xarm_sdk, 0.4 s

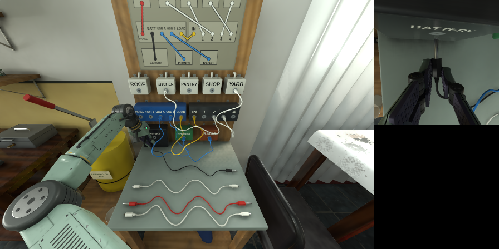R 799 210 99, 24 -29 -93, 0 -95 30, 14. Base. Head 0 33. Camera 245 0 578, 84 0 -54, 0 -100 0
arm.set_servo_cartesian([799.3, 209.8, 99.4, 162.1, -13.4, 4.4])
arm.set_gripper_position(103)
base.move(0.0, 0.0, 0.0)
head.move(0.0, 32.7)

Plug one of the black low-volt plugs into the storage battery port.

arm.set_servo_cartesian([809.7, 209.6, 99.1, 162.2, -13.4, 4.4])
arm.set_gripper_position(0)
head.move(0.1, 32.7)
